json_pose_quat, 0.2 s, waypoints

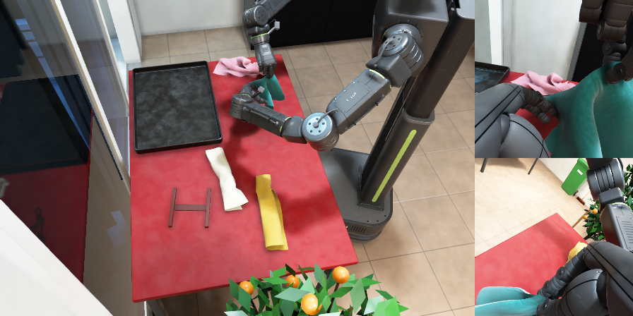R 449 105 217, -8 3 -100, -53 85 7, 0, tips 12 29 106, 20 40 105, 7 43 107, -9 36 47, -18 35 43. L 477 131 132, -55 -53 -64, -70 72 0, 65, tips 13 0 105, 20 -78 106, 5 -78 105, -8 -33 55, -18 -33 50. Base. Camera 330 1171 1161, 13 -58 -81, -97 -23 1
{"right": {"position": [0.449, 0.105, 0.217], "rotation": [0.037, 0.275, -0.960, -0.024], "gripper": 0.000, "thumb": [0.012, 0.029, 0.106], "index": [0.020, 0.040, 0.105], "middle": [0.007, 0.043, 0.107], "ring": [-0.009, 0.036, 0.047], "little": [-0.018, 0.035, 0.043]}, "left": {"position": [0.477, 0.131, 0.132], "rotation": [0.393, 0.339, -0.840, 0.159], "gripper": 0.065, "thumb": [0.013, 0.000, 0.105], "index": [0.020, -0.078, 0.106], "middle": [0.005, -0.078, 0.105], "ring": [-0.008, -0.033, 0.055], "little": [-0.018, -0.033, 0.050]}, "base": [0.000, 0.000, 0.000]}

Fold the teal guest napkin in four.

{"right": {"thumb": [0.014, 0.047, 0.100], "index": [0.019, 0.037, 0.103], "middle": [0.005, 0.034, 0.103], "little": [-0.018, 0.034, 0.043]}, "left": {"position": [0.473, 0.127, 0.132], "gripper": 0.066, "index": [0.020, -0.079, 0.105], "middle": [0.005, -0.079, 0.105], "ring": [-0.008, -0.033, 0.056]}}
